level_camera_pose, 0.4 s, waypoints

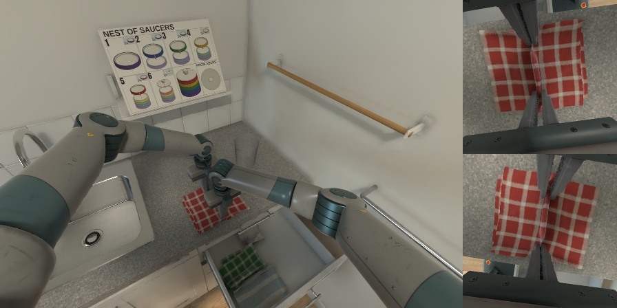R -35 747 460, -3 100 4, 85 0 52, 2. L -105 747 573, 3 100 -4, -85 0 -52, 10. Base. Head 10 42. Camera 1672, 0 67 74, 100 0 0
R491687365497600504585500552002 L474687393503600496415500448010 B500500500 E500500

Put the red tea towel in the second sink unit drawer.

R492684365497600504585500552000 L474683393503600496415500448006 E499500
